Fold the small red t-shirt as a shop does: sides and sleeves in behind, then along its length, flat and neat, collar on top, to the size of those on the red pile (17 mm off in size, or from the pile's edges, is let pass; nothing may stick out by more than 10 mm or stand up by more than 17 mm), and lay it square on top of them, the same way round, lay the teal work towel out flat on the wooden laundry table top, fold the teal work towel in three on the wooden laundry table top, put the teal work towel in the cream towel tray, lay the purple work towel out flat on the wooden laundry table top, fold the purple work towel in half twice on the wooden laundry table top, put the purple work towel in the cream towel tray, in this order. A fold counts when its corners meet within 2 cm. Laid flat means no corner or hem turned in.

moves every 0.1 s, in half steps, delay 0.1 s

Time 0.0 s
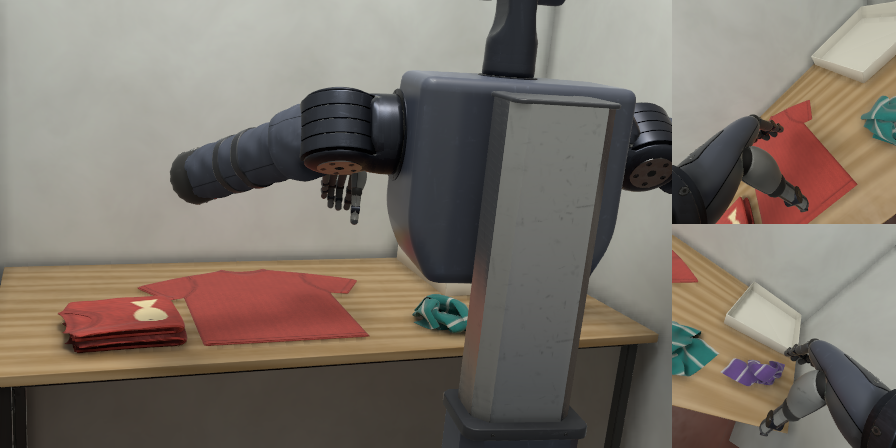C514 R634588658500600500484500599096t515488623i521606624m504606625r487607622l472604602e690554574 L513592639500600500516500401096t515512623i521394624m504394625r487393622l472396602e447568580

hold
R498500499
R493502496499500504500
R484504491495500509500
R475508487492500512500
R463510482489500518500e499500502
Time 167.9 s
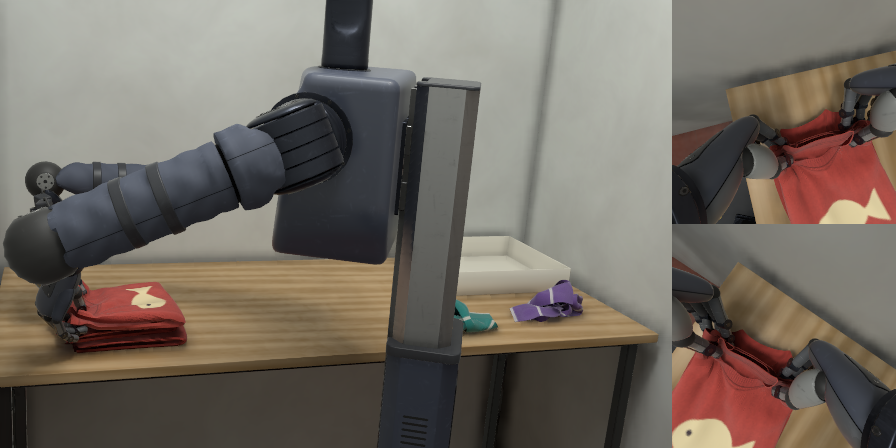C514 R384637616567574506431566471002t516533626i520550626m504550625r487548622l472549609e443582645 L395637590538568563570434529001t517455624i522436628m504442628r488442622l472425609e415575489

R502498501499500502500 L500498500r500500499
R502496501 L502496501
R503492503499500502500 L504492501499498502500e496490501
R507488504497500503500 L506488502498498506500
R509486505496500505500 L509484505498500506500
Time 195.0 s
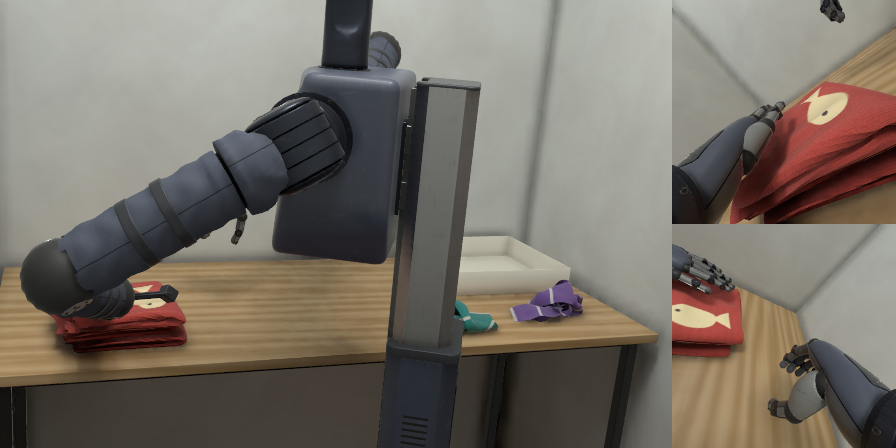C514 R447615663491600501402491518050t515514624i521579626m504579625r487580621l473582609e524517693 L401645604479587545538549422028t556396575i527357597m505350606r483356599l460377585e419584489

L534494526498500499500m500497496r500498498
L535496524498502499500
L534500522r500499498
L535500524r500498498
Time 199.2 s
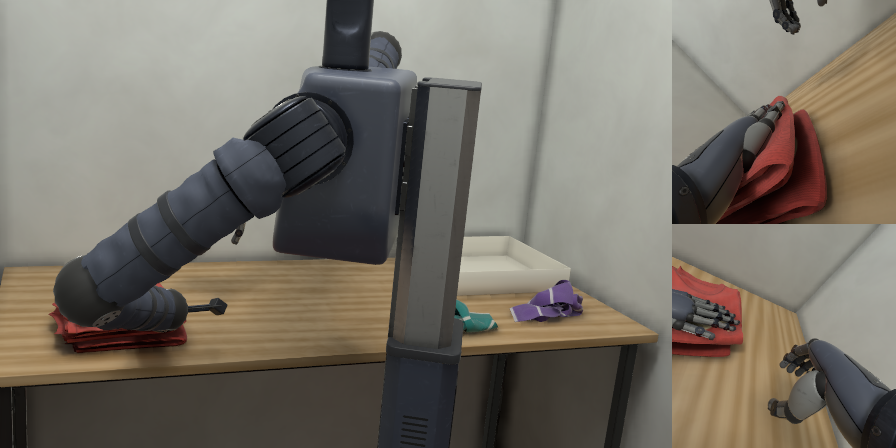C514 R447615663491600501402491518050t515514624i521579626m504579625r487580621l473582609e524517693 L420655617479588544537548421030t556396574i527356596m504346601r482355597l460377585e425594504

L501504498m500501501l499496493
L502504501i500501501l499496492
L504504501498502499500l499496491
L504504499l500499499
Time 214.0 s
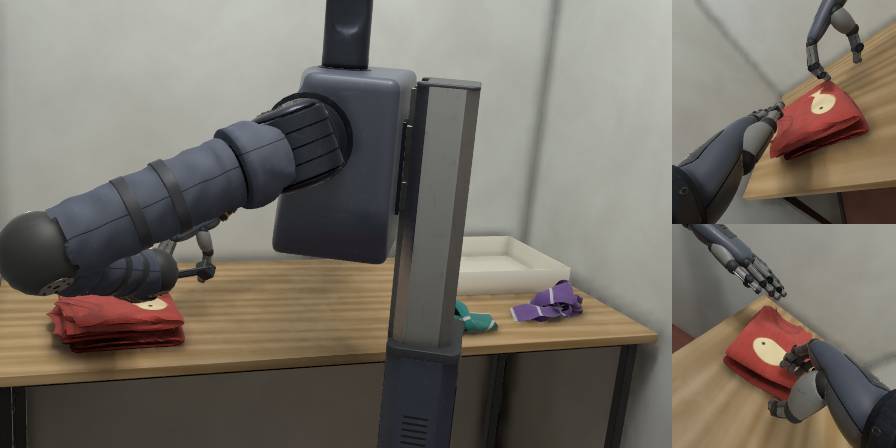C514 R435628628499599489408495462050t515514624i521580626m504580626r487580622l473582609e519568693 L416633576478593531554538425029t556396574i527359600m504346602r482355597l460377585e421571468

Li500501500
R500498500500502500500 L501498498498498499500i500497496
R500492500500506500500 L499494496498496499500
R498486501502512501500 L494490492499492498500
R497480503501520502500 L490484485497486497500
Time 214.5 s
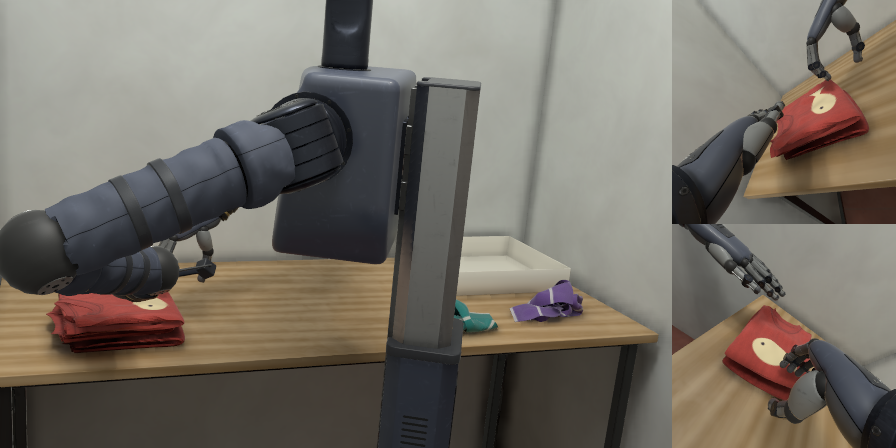C514 R435628628498599489407494464050t515514624i521580626m504580626r487580622l473582609e519568693 L416632576478593530555537425028t556396574i526360601m504346602r482355597l460377585e421570468

R493478504503524505500 L488480482495482495500i500501500
R490480508505526505500 L489478480493482494500i500497496
R483484508505528504500 L489478480493480494500
R477486510505528504500 L489478480493480494500e491482504
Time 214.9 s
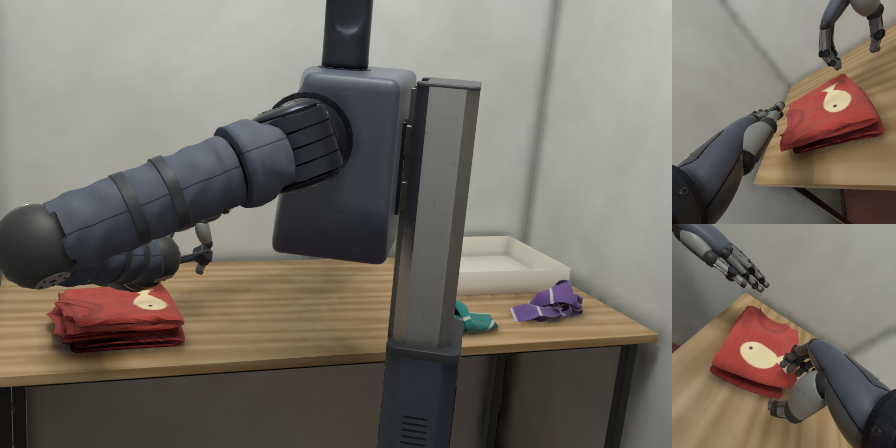C514 R433623630494599491402492480050t515514624i521580626m504580626r487580622l473582609e520570692 L414628572478595524565533431028t556396574i526361602m504346602r482355597l460377585e420568468

R470486511505528505500 L486478482493480494500
R463488513505528505500 L488478482493480494500i500501500
R457492513507526504500 L488478482495482495500i501498497
R453494514507526504500 L488478482495482495500i501497496
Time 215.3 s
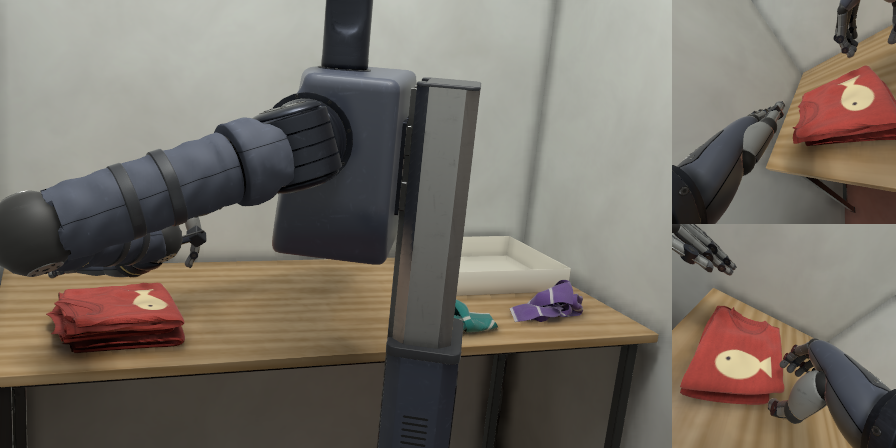C514 R425620633489599497401489503050t515514624i521580626m504580626r487580622l473582609e515585686 L411623567480597516577526442028t556396574i526361602m504346602r482355597l460377585e418564468

R457496513505524504500 L488482482495484495500
R468498510503516503500 L493486488495488496500
R480500505503510503500 L496492493497492497500
hold
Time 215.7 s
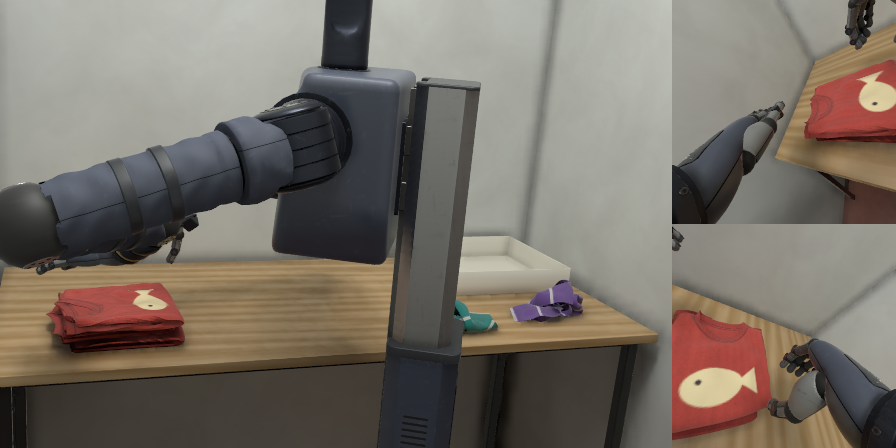C514 R418619635487599502402487517050t515514624i521580626m504580626r487580622l473582609e509591681 L409620563481598511583522449028t556396574i527360601m504346602r482355597l460377585e418562468

L500500500500500500500
hold
R500500500
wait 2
L502500499
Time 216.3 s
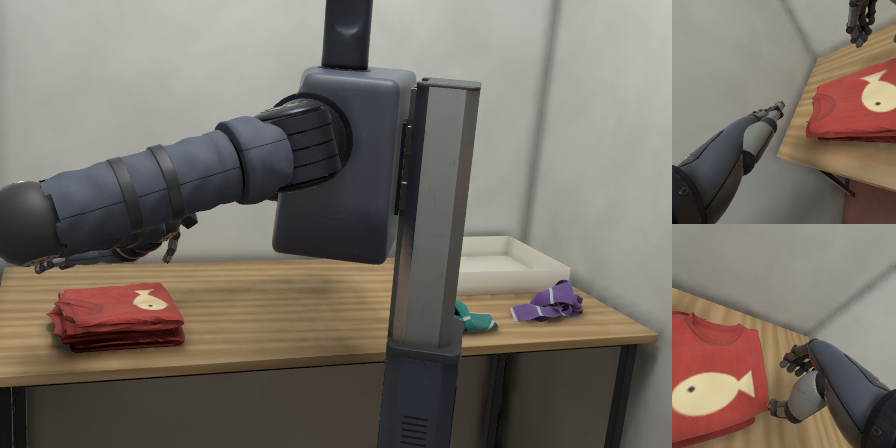C514 R416619636486599503403486518050t515514624i521580626m504580626r487580622l473582609e508593680 L409619563482598511584521450028t556396574i527360601m504346602r482355597l460377585e418562469

hold
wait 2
Lt502501501i500497497
Lt516515509i498505505m500506505r500502502
Lt522543527i497515513m500517514r502509509l502503503
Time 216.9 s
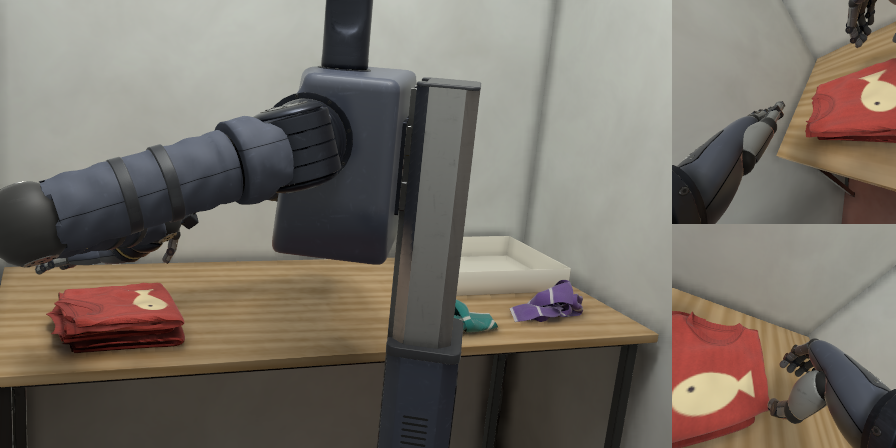C514 R416619636486599503403486518050t515514624i521580626m504580626r487580622l473582609e508593680 L409619563482598511584521450030t557397575i527358600m504347602r482355598l460377585e418562468

Lt504571542i496526520m500531519r503517515l504506508
Lt463588541i496525516m500532515r504526517l508513514
Lt440576524m500523509r503528515l509514513
Li499510505m500515504l506509507
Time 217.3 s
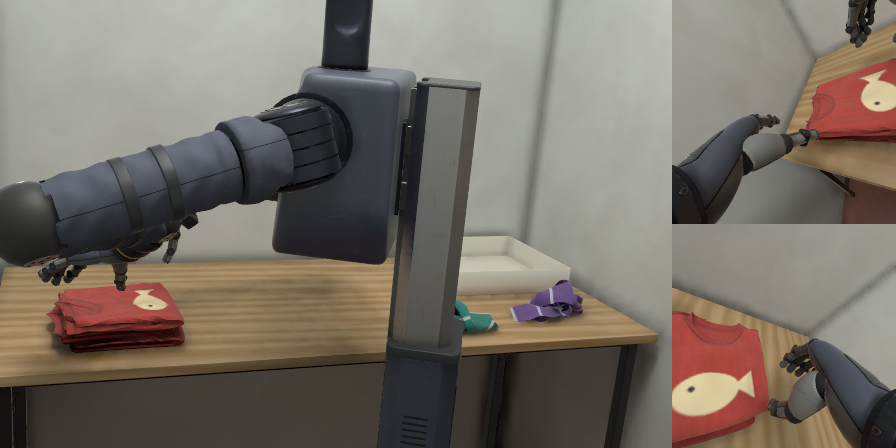C514 R416619636486599503403486518050t515514624i521580626m504580626r487580622l473582609e508593681 L409619563482598511584521450081t553480624i522386621m504381623r486378615l467387596e418562468

Lt481519498i500506503m500510502r501510504
Lt492508498l501502502
Ll501502502 B498500500
Ll502503502 B490500500
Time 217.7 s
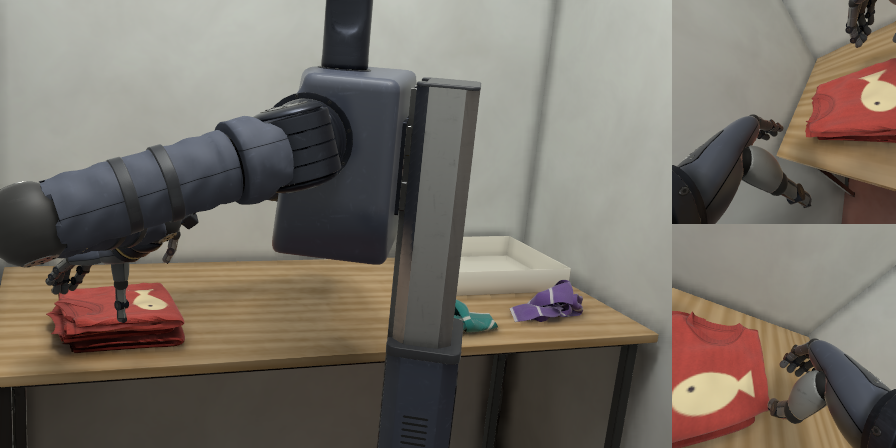C514 R416619636486599503403486518050t515514624i521580626m504580626r487580622l473582609e508593680 L409619563482598511584521450096t518511624i521394624m504393625r487393622l470393601e418562468

L502498501t498501500l501502501 B477500500
B464500499
B453500499
B445500499
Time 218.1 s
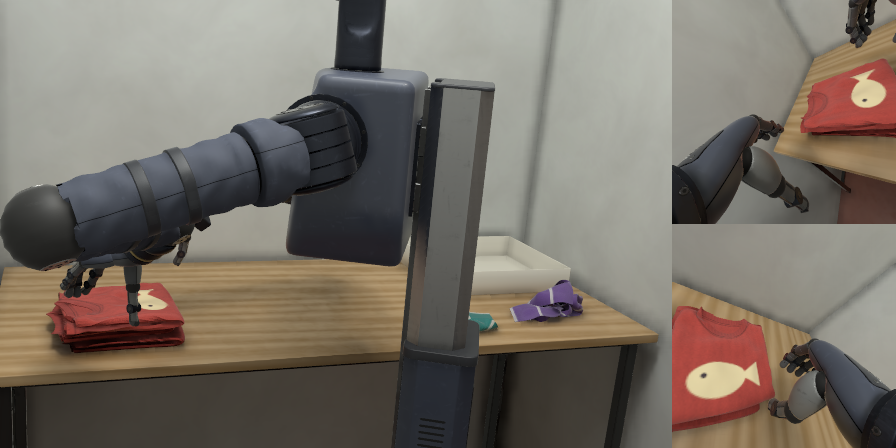C514 R424620634487599503403486518050t515514624i521580626m504580626r487580622l473582609e517593679 L417620562482598510584520450096t515513623i521395625m504394625r487393622l472396602e426562467

Ll500501501 B439500499
B437500499
Ll500499500 B439500500
B444500500
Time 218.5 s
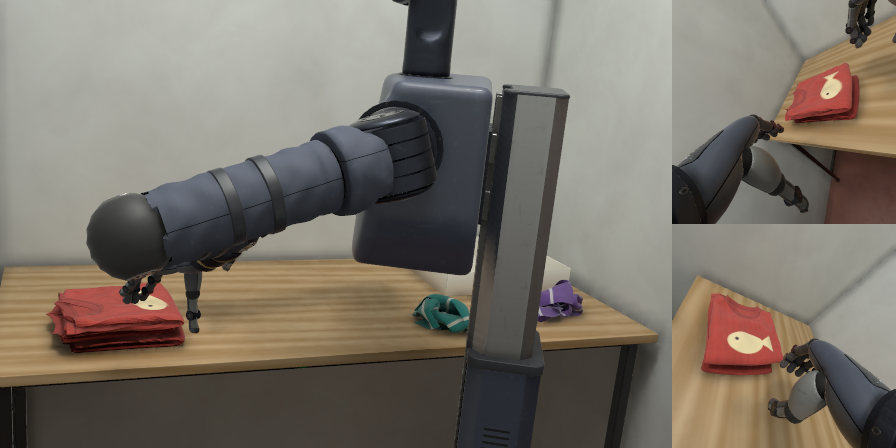C514 R450619630486599503403486519050t515514624i521580626m504580626r487580622l473582609e542593674 L443619557482598511584521450096t515512623i521395625m504394625r487393622l472396603e451562462

B451500499
B460500499
B473500500
B487500500
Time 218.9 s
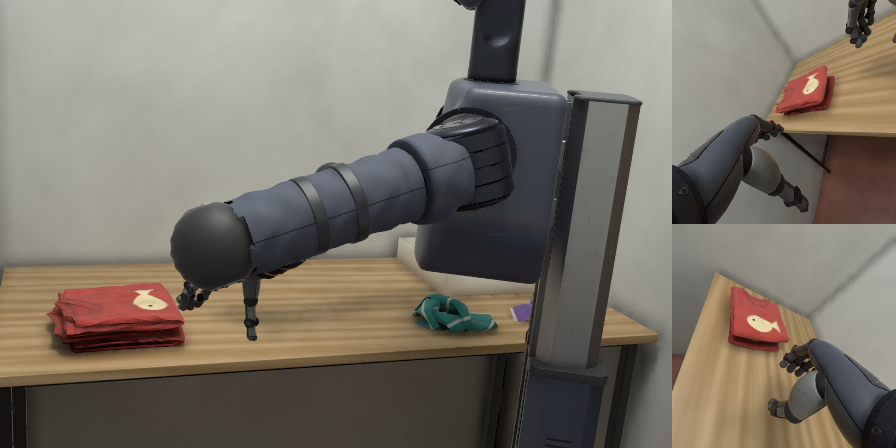C514 R472619626486599503403485519050t515514624i521580626m504580626r487580622l473582609e563593670 L465619553482598511584521450096t515512623i521395625m504394625r487393622l472397603e472562459

B497500497
B501500490
B503500481
R504498501 B503500471
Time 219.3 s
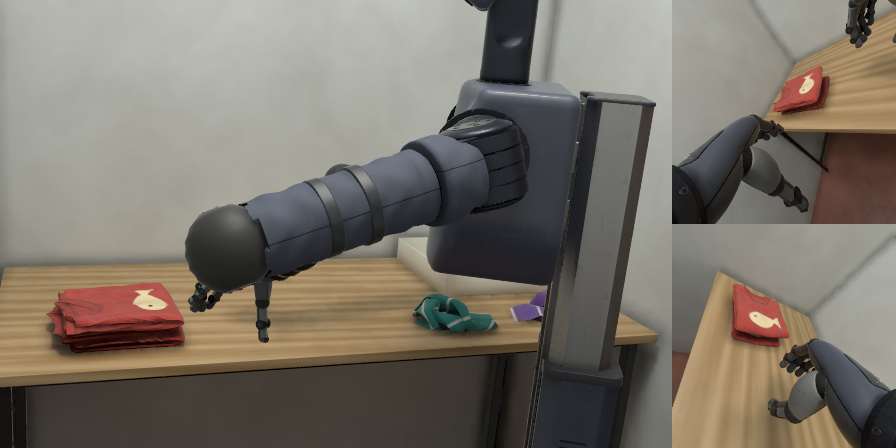C514 R475620626486599504403486520050t515514624i521580626m504580626r487580622l473582609e568593670 L467619554482598511583521449096t515512623i521395625m504394625r487393622l472397603e474562459

B504500462
L501500502 B505500453
R499502502 B506500446
B506500439
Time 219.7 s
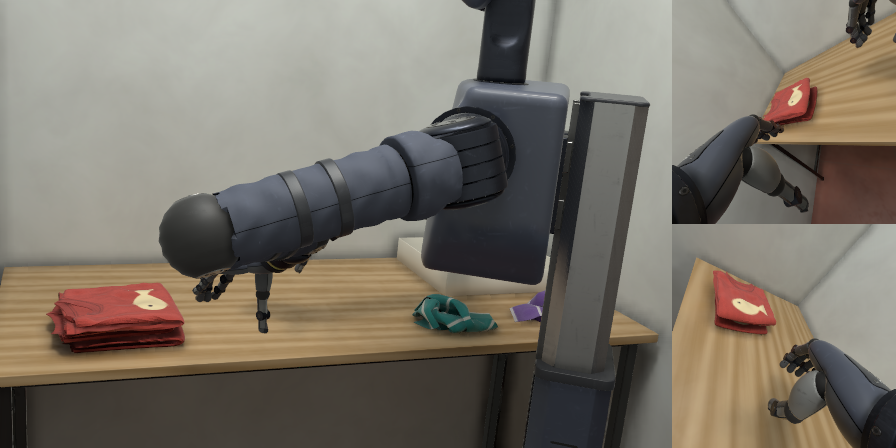C514 R485619639487599505406486532050t515514624i521580626m504580626r487580622l473582609e585592670 L467619568484598513576521439096t515512623i521395625m504394625r487393622l472397603e460562476

B507500433
B507500428
L501498502 B507499424
B508499421
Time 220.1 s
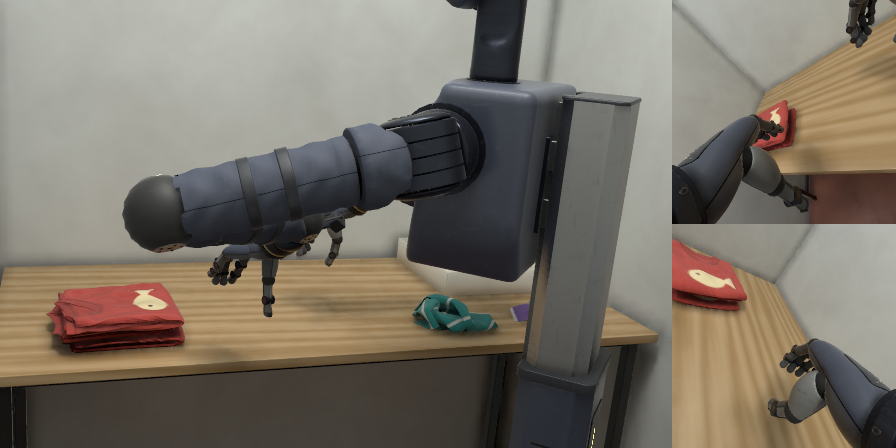C514 R503619656488599508415486551050t515514624i521580626m504580626r487580622l473582609e608592666 L471619590487598516562521424096t515512623i521395625m504394625r487393622l472397603e445562503

R502500501 B508499419
B508499418
B508499418
B508499420
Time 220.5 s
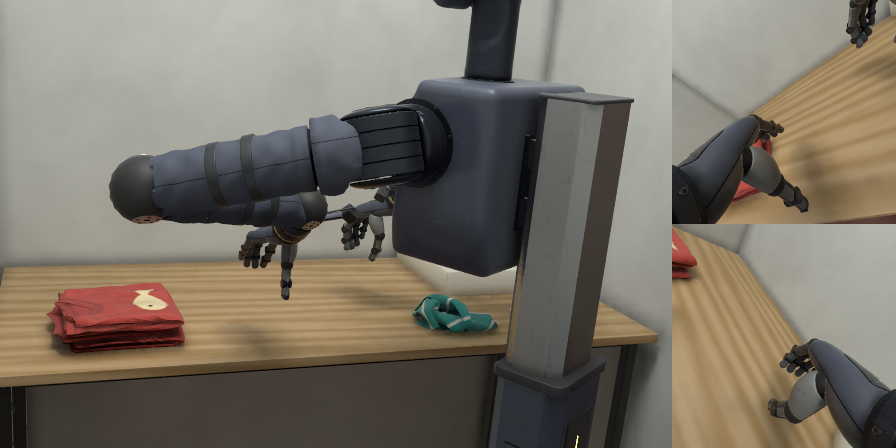C514 R529620671490599510430486570050t515514624i521580626m504580626r487580622l473582609e633592655 L482619616491598519542521412096t515512623i521395625m504394625r487393622l472397603e435562537

B508499422
B508499426
B507499430
B506500436
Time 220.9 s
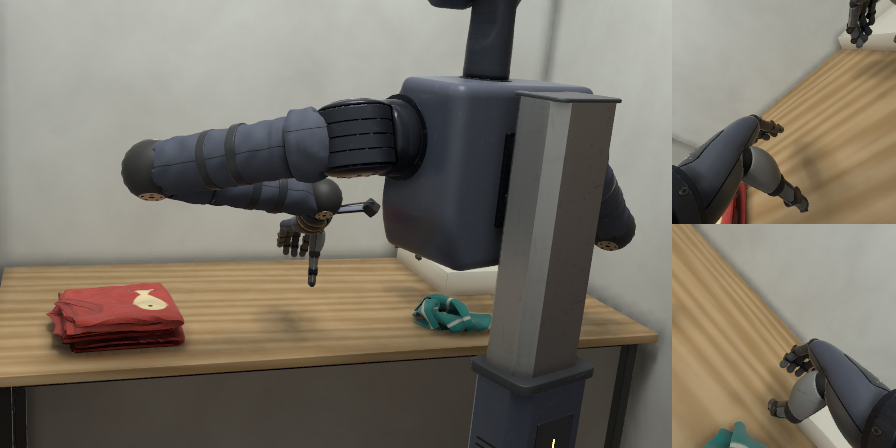C514 R552619679493599512446486583050t515514624i521580626m504580626r487580622l473582609e649592644 L495619634495598520523521405096t515512623i521395625m504394625r487393622l472397603e433562562

L501500498 B506500442
R498498499 B505500449
B504500457
L498500499 B503500465
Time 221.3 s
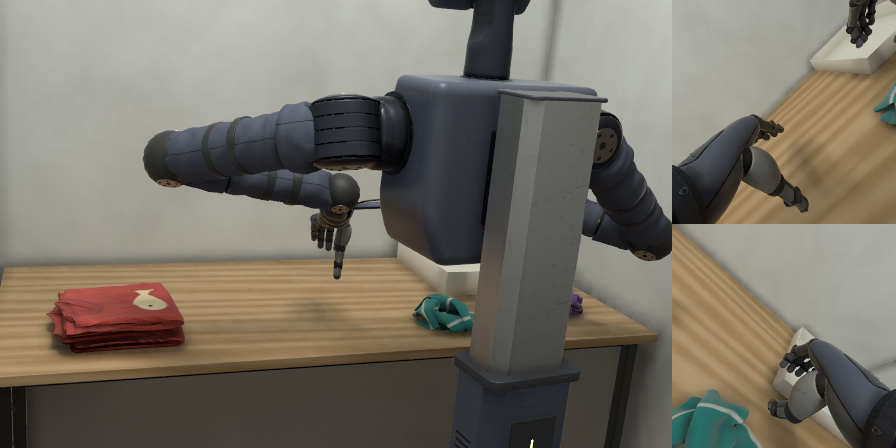C514 R576619681495599513463486592050t515514624i521580626m504580626r487580622l473582609e664592627 L511619648499598521504521402096t515512623i521395625m504394625r487393622l472397603e436563592

B503500474
L499500498 B502500484
R496500499 L497500497 B501500493
hold
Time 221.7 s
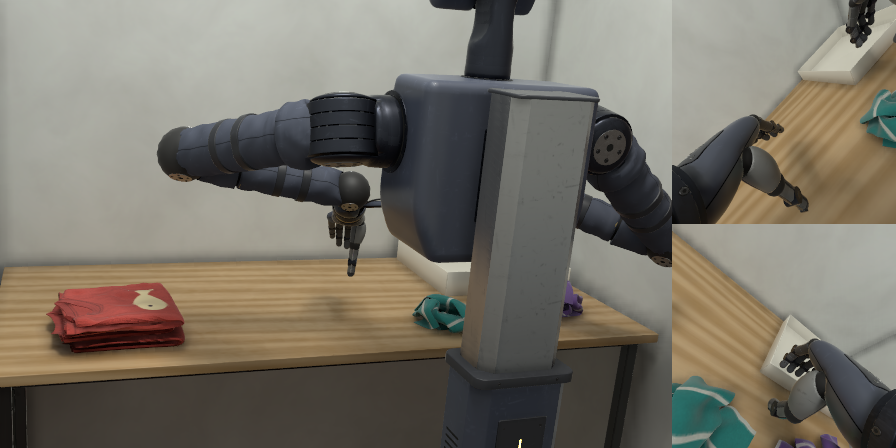C514 R584619681496599514469486594050t515514624i521580626m504580626r487580622l473582609e667593622 L517619652500598521497521402096t515512623i521395625m504394625r487393622l472397603e438562599

hold
hold
hold
R505502497500504500500t500503501i500496500m500496500r500496500l500496500
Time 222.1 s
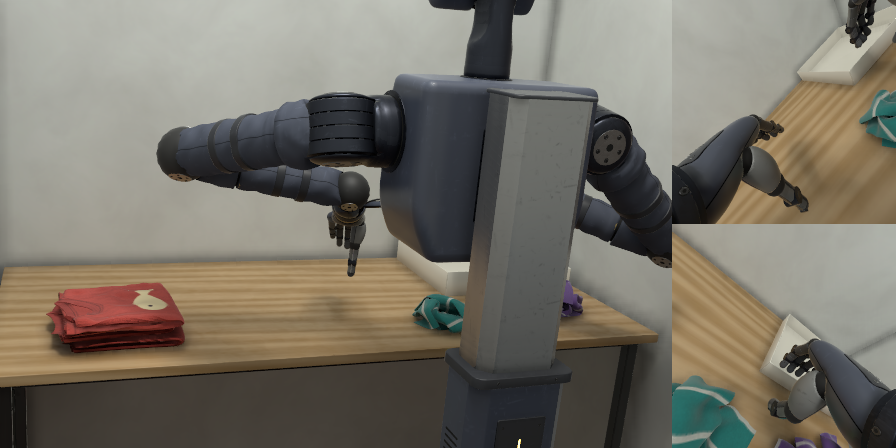C514 R583619681496599514469486594050t515514624i521580626m504580626r487580622l473582609e667593622 L517619652501598521497521402096t515512623i521395625m504394625r487393622l472397603e438562599

R508504494498508499500t500505501i500495500m500495500r500495500l500494500
R513508489498516499500t500505500i500495500m500495500r500494500
R518516486496522499500t500505500i500494500m500495500r500494500l500495500
R518524486496526501500t500501500i500499500m500499500
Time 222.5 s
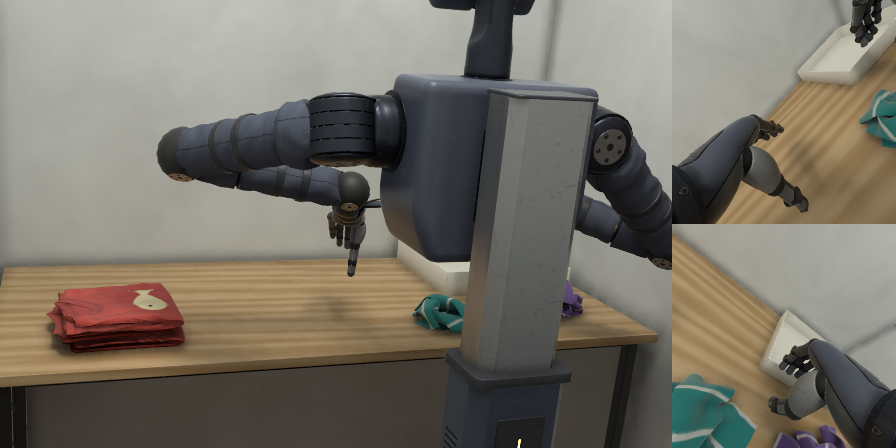C514 R585620680497599513475487596042t515518625i521575626m504575625r487575622l473576609e667594621 L517619652501598521497521402096t515512623i521395625m504394625r487393622l472397603e438562599

R516532486496526501500t501506499i500497499m500498499
R516538486496526499500t500503500i500498500m500498500
R514542485494526498500t500504499i500497500m500498500
R511544484494526498500t500507499i500495500m500497500
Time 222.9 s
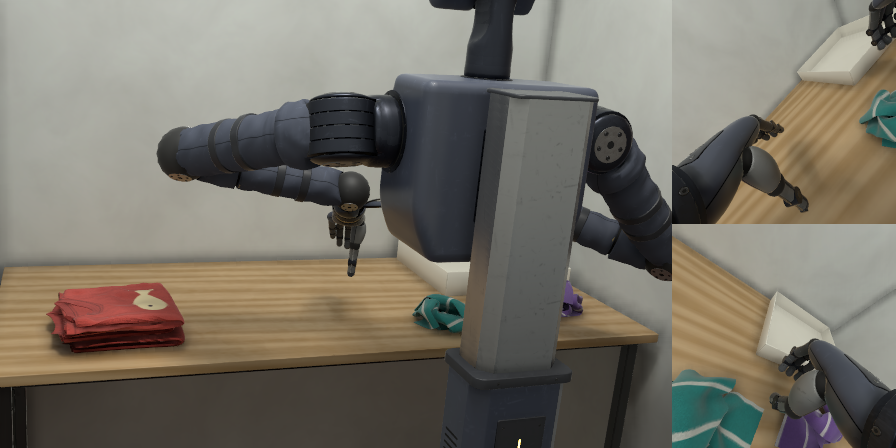C514 R589627677499599510494490599033t515523624i521571625m504572625r487571622l473573609e665598617 L517619652501598521497521402096t515512623i521395625m504394625r487393622l472397603e438562599

R506548485496526499500t500499500i500499500m500499500
R506556487494524500500i500501500
R505558489492520500500e484518483
R502548492494514500500
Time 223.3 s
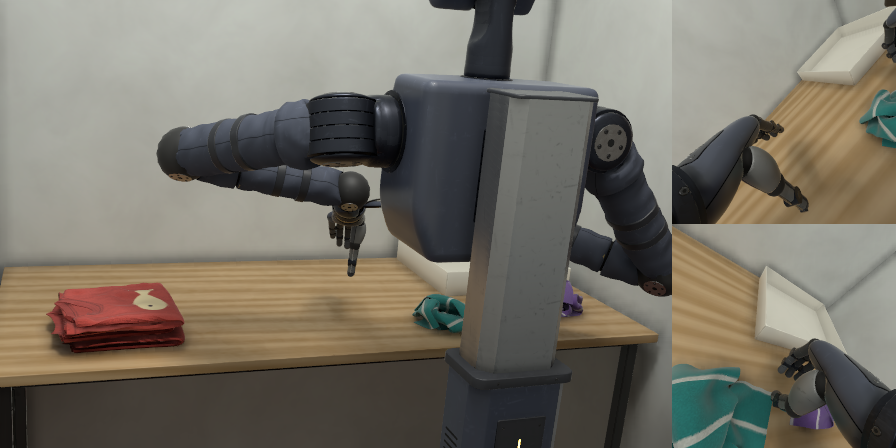C514 R591638673501600506513494599030t515525624i521569625m504570625r487571622l473573609e660605611 L517619652500598521497521402096t515512623i521395625m504394625r487393622l472397603e438562599

R501536496498508501500
R501528498
R501522498500502500500
R501516498
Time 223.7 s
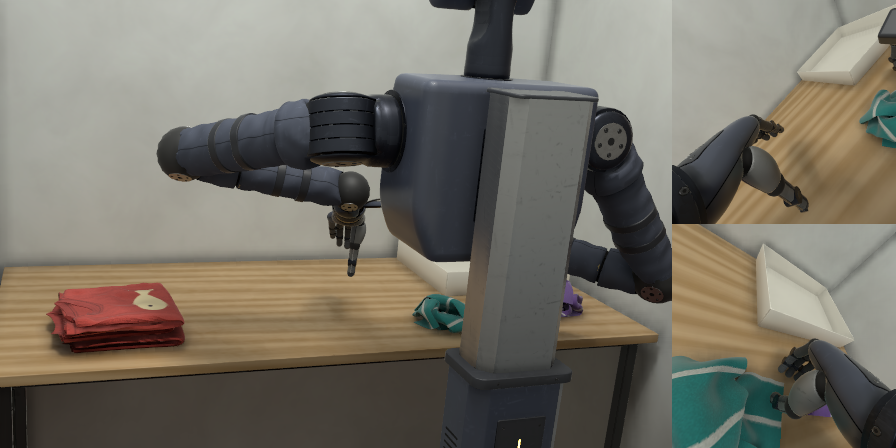C514 R591647672500600503520497598032t515523624i521570625m504570625r487571622l473573609e658607608 L517619652500598521497521402096t515512623i521395625m504394625r487393622l472397603e438562599

R500514500
R500510500
R500506500
hold
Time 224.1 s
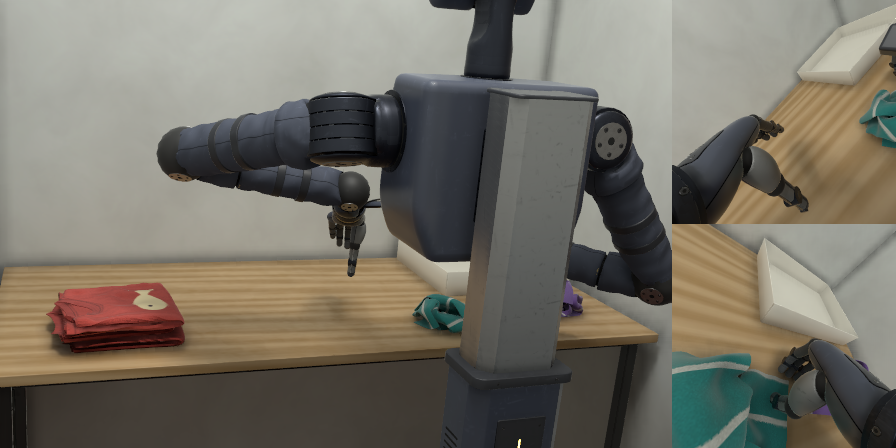C514 R591650672500600503521497598032t515523624i521570625m504570625r487571622l473573609e658607608 L517619652501598521497521402096t515512623i521395625m504394625r487393622l472397603e438562599

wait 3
R500502500t500504500i500496500m500496500r500495500l500496500
R501502498t500505500i500495500m500495500r500494500l500495500
R499502496i500495500m500495500r500494500l500495500
Rt500504500i500495500m500495500r500494500l500495500
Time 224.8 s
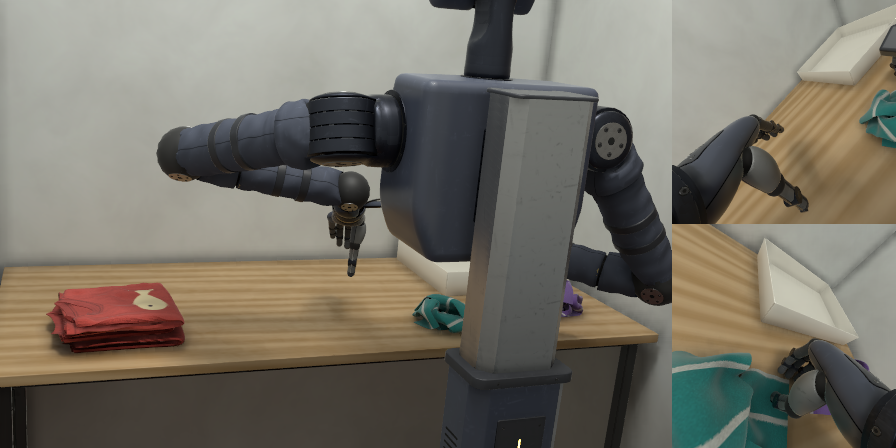C514 R591650672500600503521497598025t515526624i521566625m504566625r487566622l473569609e658607607 L517619652501598521497521402096t515512623i521395625m504394625r487393622l472397603e438562599

R499502498t500504500i500495500m500495500r500494500l500495500
Rt500504500i500495500m500495500r500494500l500495500
R499502496t500504500i500495500m500495500r500494500l500495500
Rt500504500i500495500m500495500r500494500l500495500
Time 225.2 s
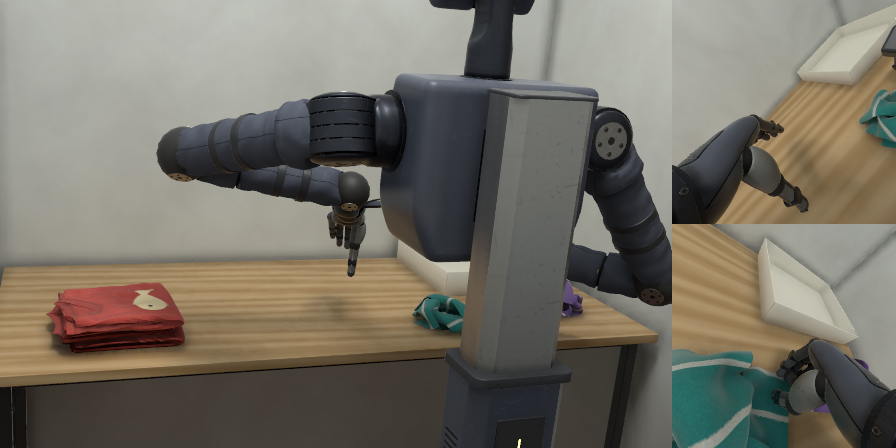C514 R591650671500600503521497598016t515529624i521561625m504561625r487560622l472564609e658607607 L517619652501598521497521402096t515512623i521395625m504394625r487393622l472397603e438562599

Rt500504500i500494500m500495500r500494499l500495500
R501502498t500505500i500494500m500495500r500494499l500495500
R499502496t500505500i500494500m500495500r500494500l500495500
R499502496t500506500i500493499m500495500r500495500l500495500
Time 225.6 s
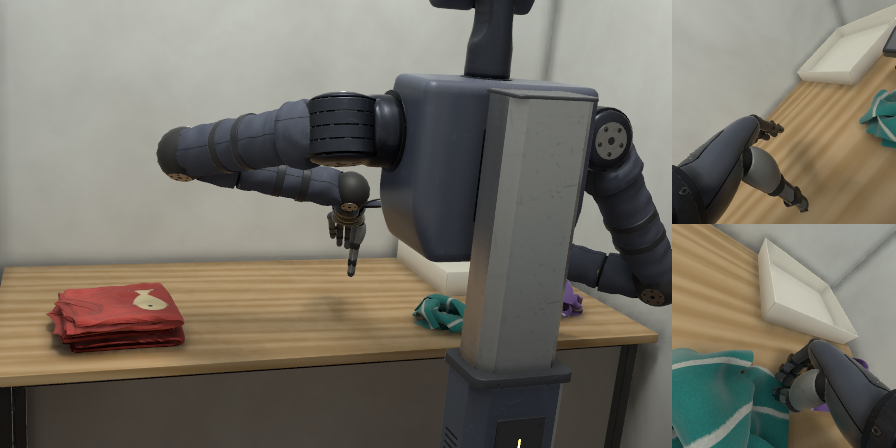C514 R591650671500600503521497598007t515533625i521555626m504555626r487552621l472557609e658607607 L517619652501598521497521402096t515512623i521395625m504394625r487393622l472397603e438562599

R499502496t500506500i500492498m500494500l500495500
R499502496t500506500m500495500l501495500
Rt500507500
Rt500508499
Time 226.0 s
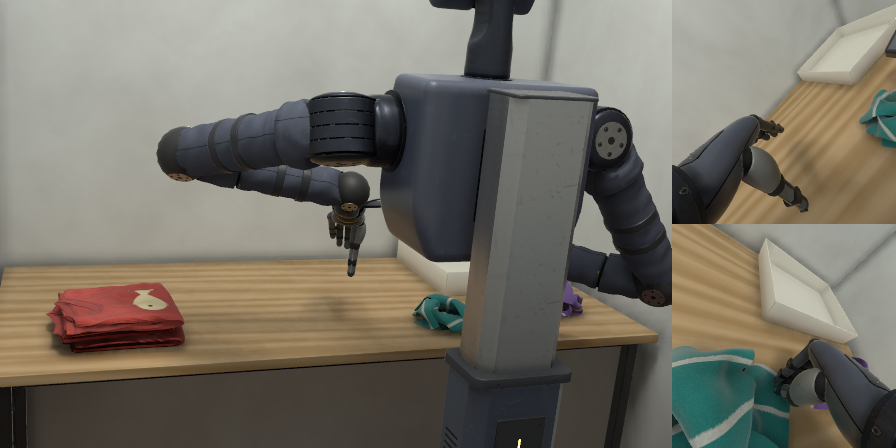C514 R591650670500600503521497598000t514539625i521549625m504548626r487547621l472550609e658607606 L517619652501598521497521402096t515512623i521395625m504394625r487393622l472397603e438562599

Ri500498499l500499500
Rt501508497i499495498m500497498
Rt502513495i499492497m500496498
Rt502517494i499491497m500495498
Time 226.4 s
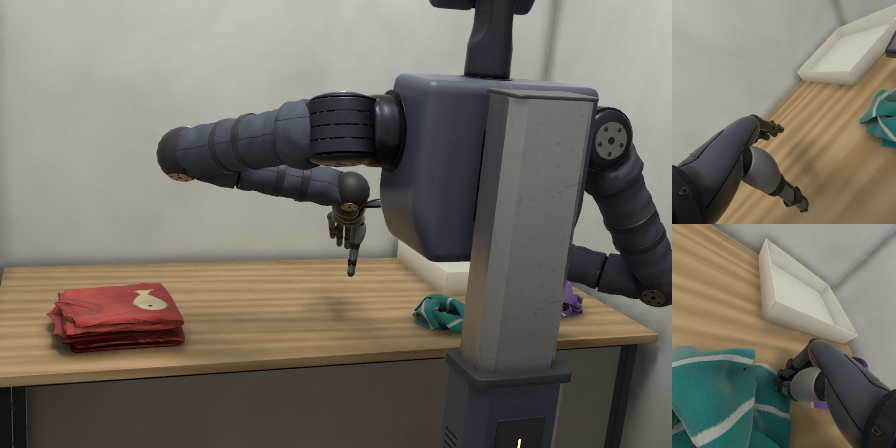C514 R591650670500600503521497598000t514540625i521548625m504547625r487547621l472549609e658607606 L517619652501598521497521402096t515512623i521395625m504394625r487393622l472397603e438562599

hold
hold
Rm501497498
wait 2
R500496500
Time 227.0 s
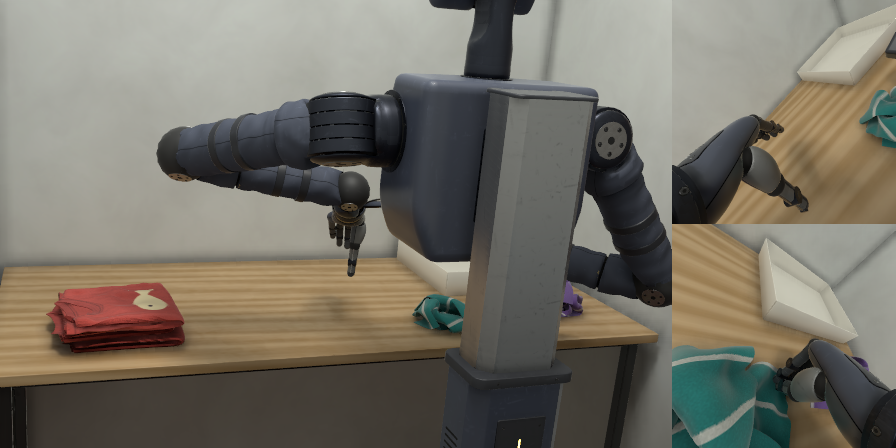C514 R591650670500600503521497598000t514543625i523549625m504546625r487547621l472549609e658607606 L517619652501598521497521402096t515512623i521395625m504394625r487393622l472397603e438562599

R500492500
R502486501
R502482501
R500480500
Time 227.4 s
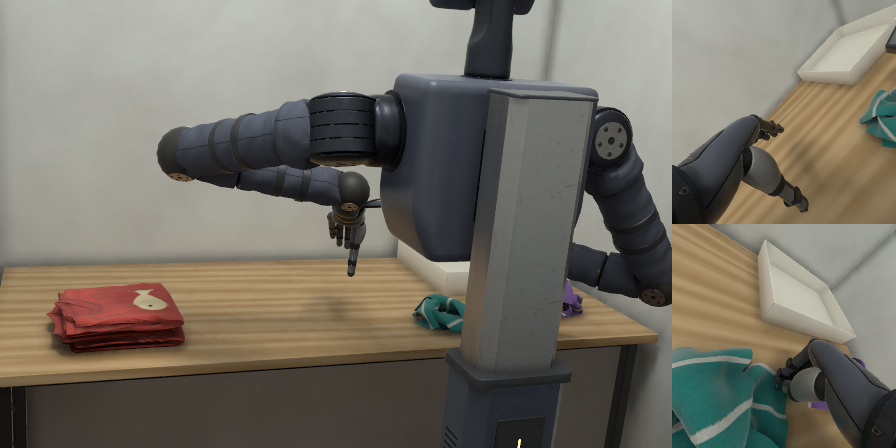C514 R591648670501600503521497598000t514543625i523549625m504546625r487547621l472549609e658607607 L517619652501598521497521402096t515512623i521395625m504394625r487393622l472397603e438562599

R498480499
R500480500
R500484500t501500500i498499500m500502500r500502500l500501500
Ri498501500m500504500r500504500l500504500
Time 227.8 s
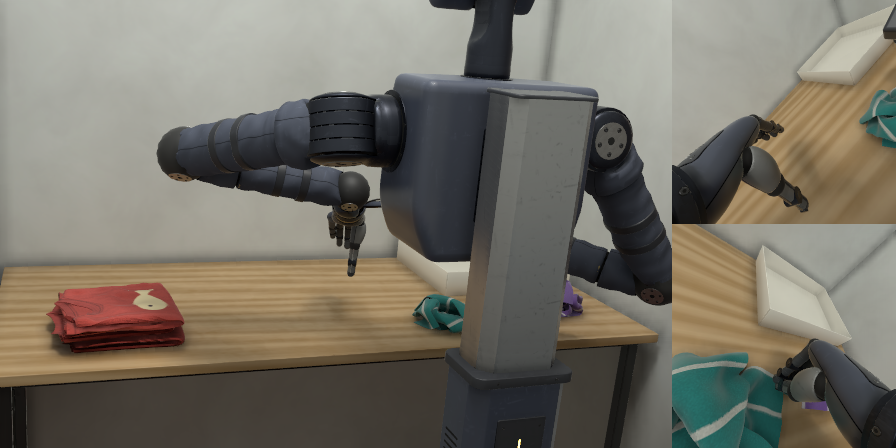C514 R591643670500600503521497598000t515543625i523550626m504547625r487548621l472549609e658607608 L517619652501598521497521402096t515512623i521395625m504394625r487393622l472397603e438562599

hold
Rt500502499
Rt500503499i500497499
Rt501504499
Rt501504499
hold
Rt501503499i499497499
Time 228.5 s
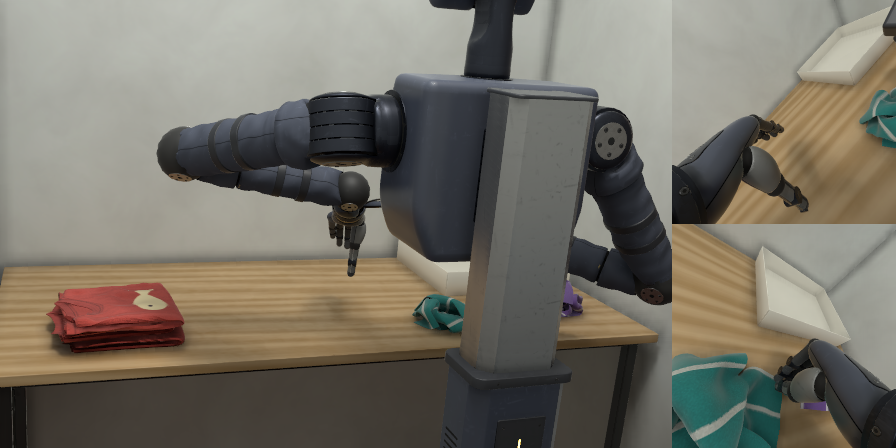C514 R591643670500600503521497598000t514543625i521552626m504550625r487551621l472553609e658607608 L517619652501598521497521402096t515512623i521395625m504394625r487393622l472397603e438562599

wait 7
Ri500498499
hold
hold
Ri500497499m500499499
hold
Rt501503499
hold
hold
Rt500503498
hold
Rt501504498
R500500500500498500500t501503499i500499499m500501500r500501500l500501500
R501500498500496500500t500493501i500508501m500510502r500510501l499509501
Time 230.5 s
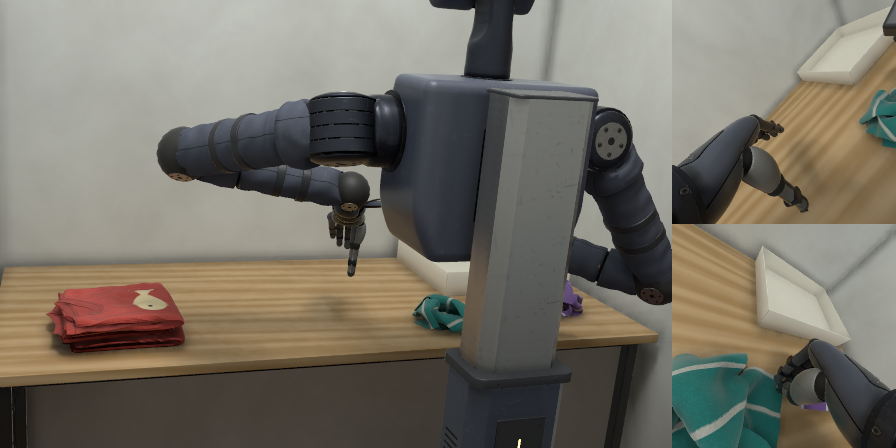C514 R591643670500600503521497598000t514543624i522552626m504550624r487551621l472553609e658607608 L517619652501598521497521402096t515512623i521395625m504394625r487393622l472397603e438562599

R499502496498494499500t500479501i501519501m500522502r500521501l499521501
R500502492498490499500t500474500i500521500m501523500r500524500l500520500
R500502492500486500500i499518499m501517499r500516499
R501504490500486500500r500508499l501509499
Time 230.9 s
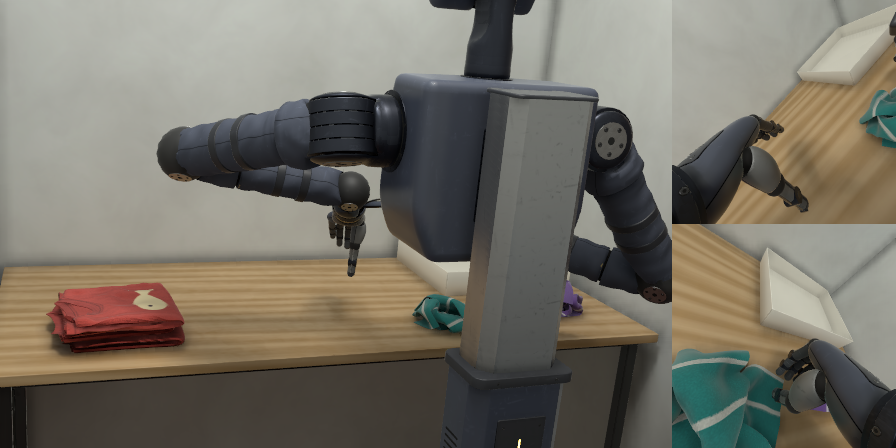C514 R591643669501600502516498599028t514526625i522568626m504569626r487570622l471571610e659606608 L517619652501598521497521402096t515512623i521395625m504394625r487393622l472397603e438562599

R501504490499486502500t501497500
R501504490498486501500i500501500e524480504
R501504490498486499500
R500504492500486500500
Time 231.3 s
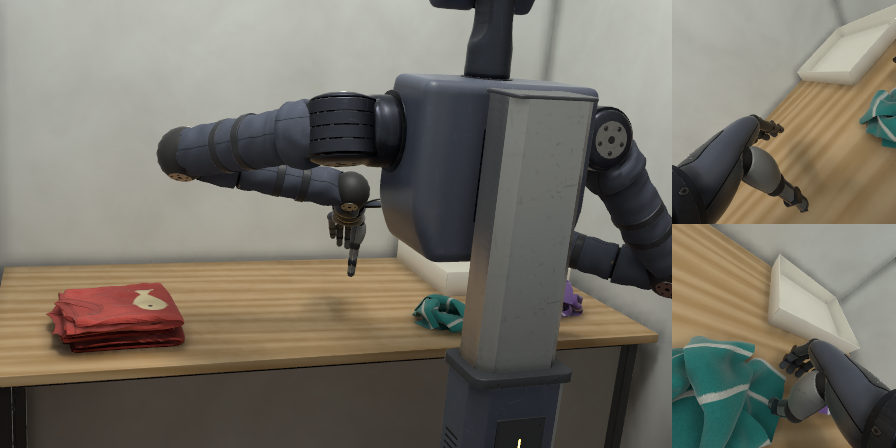C514 R591644667500600501505499600046t515516624i521578625m504577625r487578621l472579609e664602608 L517619652501598521497521402096t515512623i521395625m504394625r487393622l472397603e438562599

R500504492500486500500
R502502494500490500500
R501504496500494500500
R501514498
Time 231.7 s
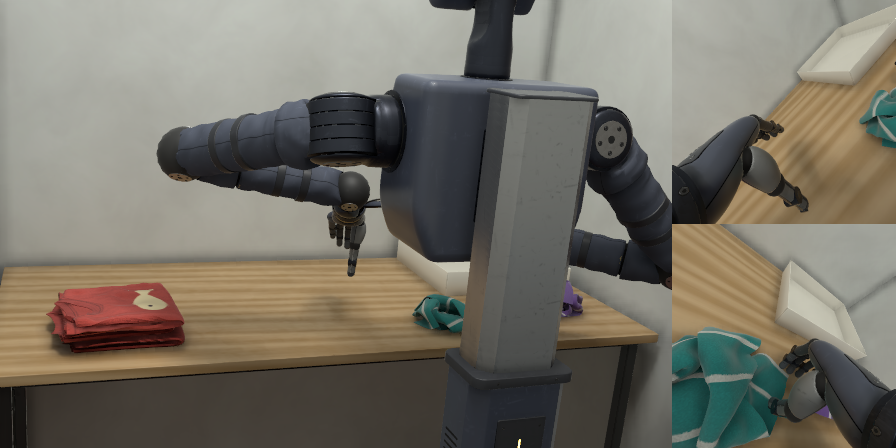C514 R591645665500600501496499600046t515516624i521577626m504577625r487578621l472580609e667599608 L517619652501598521497521402096t515512623i521395625m504394625r487393622l472397603e438562599

R501522498
R500520500
R500514500
R500508500
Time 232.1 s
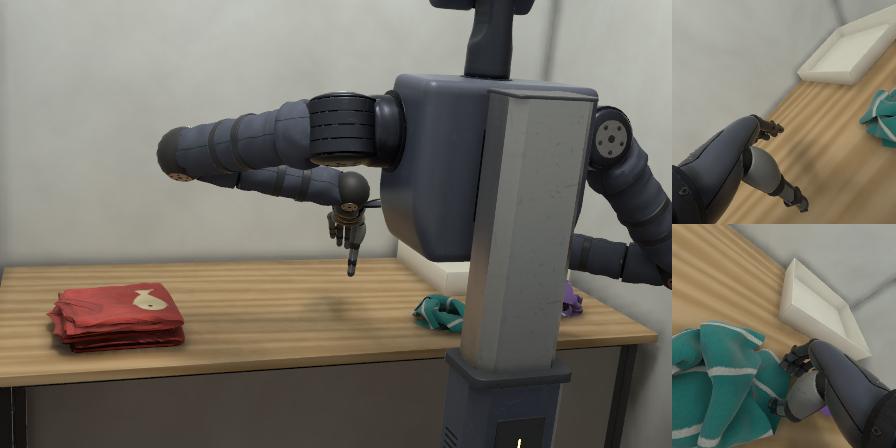C514 R591649665500600501495499600046t515516624i521577626m504577625r487578621l472580609e667600607 L517619652501598521497521402096t515512623i521395625m504394625r487393622l472397603e438562599

R500506500
hold
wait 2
R501502498t500505500i500495500m500495500r500495500l500496500
R501502496
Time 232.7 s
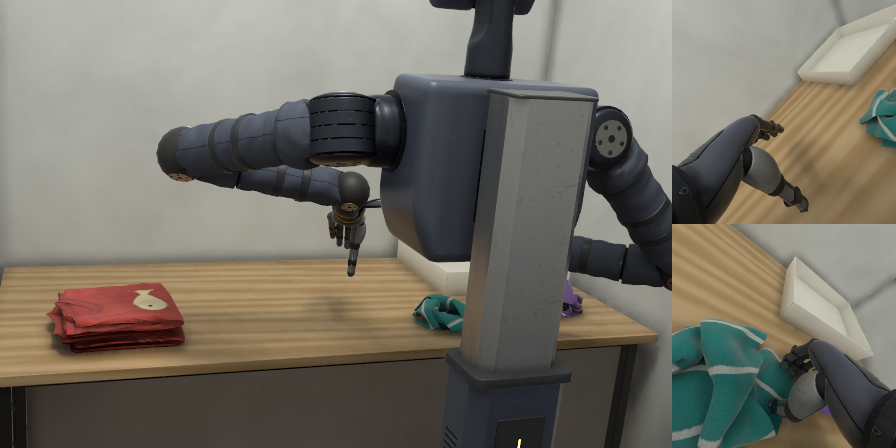C514 R591650665500600501495499600046t515516624i521577626m504577625r487578621l472580609e667600606 L517619652501598521497521402096t515512623i521395625m504394625r487393622l472397603e438562599

R500502494t500505500i500494500m500495500r500495500l500496500
Rt500504500i500494500m500495500r500495500l500496500
R501502496t500504500i500494500m500495500r500495500l500495500
R502502494t500504500i500494500m500495500r500495500
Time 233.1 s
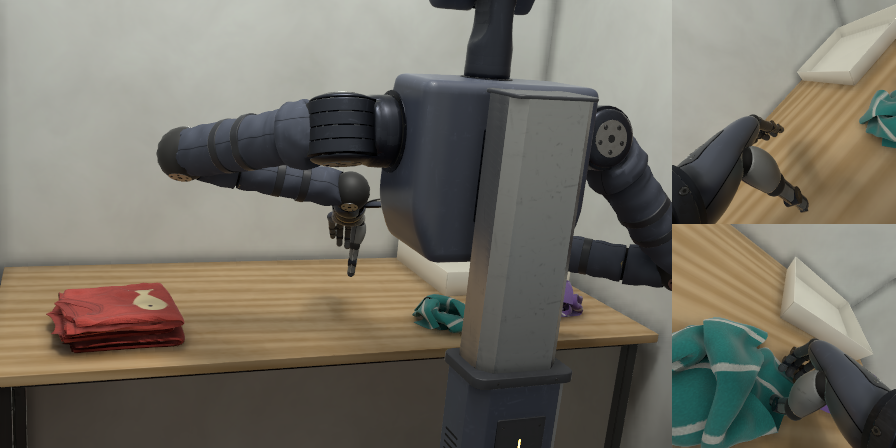C514 R591650664500600501495499600034t515521624i521570626m504570625r487571621l472574609e667600606 L517619652501598521497521402096t515512623i521395625m504394625r487393622l472397603e438562599

R502502494t500504500i500494500m500495500r500495500l500495500
Rt500504500i500494500m500495500r500495500l500495500
R501504496t500504500i500494500m500495500r500495500l500495500
R502504494t500505500i500494500m500495500r500495500l500494500
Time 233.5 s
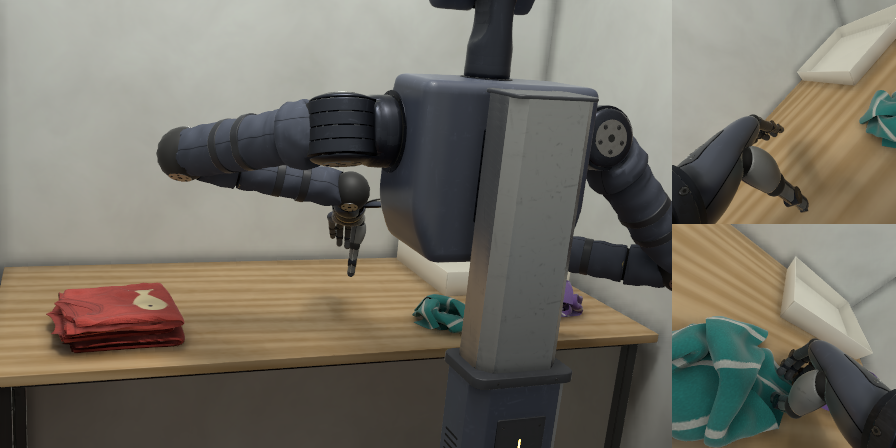C514 R591650663500600501495499600023t515525624i521563626m504563625r487564621l472568609e668600605 L517619652501598521497521402096t515512623i521395625m504394625r487393622l472397603e438562599

R500504494t500505500i500494500m500495500r500495500l500494500
R502504494t500505500i500493500m500495500r500495500l501494500
R502504494t500505500i500493499m500495500r500495500l501494500
R502504494t500505500i500493499m500495500r500495500l500494500
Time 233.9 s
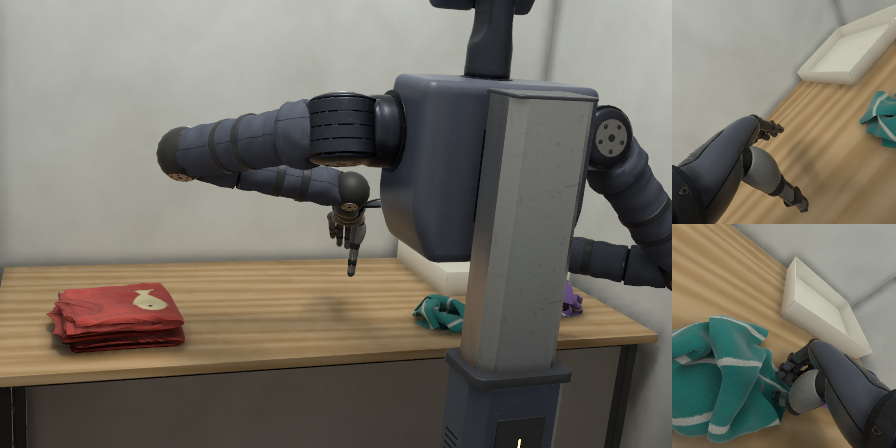C514 R591650662500600502495498600011t515530624i521556626m504557625r487558622l472560609e668599604 L517619652501598521497521402096t515512623i521395625m504394625r487393622l472397603e438562599

R500504494t500506500i500493499m500495500r500495500l500494500
Rt500506500m500495500r500495500l500494500
R502504494t500507500i500495499m500494500r500495500l500494500
R502504494t500503499m500494499r500495500
